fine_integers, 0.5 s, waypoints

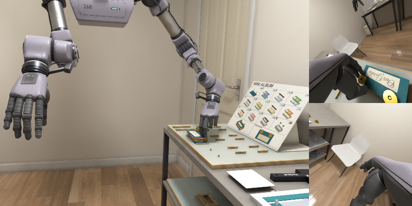R 607 -172 991, 0 0 -100, 100 0 0, 96, tips 15 -12 123, 26 105 124, 5 106 125, -16 106 122, -40 102 103. L 268 444 865, -2 0 -100, -81 59 1, 30, tips 15 -25 124, 23 -70 125, 5 -70 125, -11 -40 62, -27 -39 55. Base. Camera 1258 -31 1154, -96 23 -15, 23 97 3
60650,-17170,99142,-22203,-22201,-9,9600,1500,-1203,12307,2592,10541,12444,500,10633,12533,-1610,10617,12174,-3972,10201,10319,26776,44435,86490,14161,-27851,-108,3006,1454,-2469,12397,2253,-6986,12517,500,-6964,12537,-1142,-4046,6219,-2734,-3860,5494,0,0,0

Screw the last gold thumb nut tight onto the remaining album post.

60650,-17209,99147,-22219,-22207,0,9600,1499,-1201,12307,2591,10539,12445,500,10631,12533,-1610,10615,12175,-3972,10200,10320,26881,44251,86503,23771,-20462,-2,3013,1463,-2432,12399,2211,-7038,12515,500,-6965,12535,-1137,-4015,6602,-2728,-3738,5966,6,-7,3
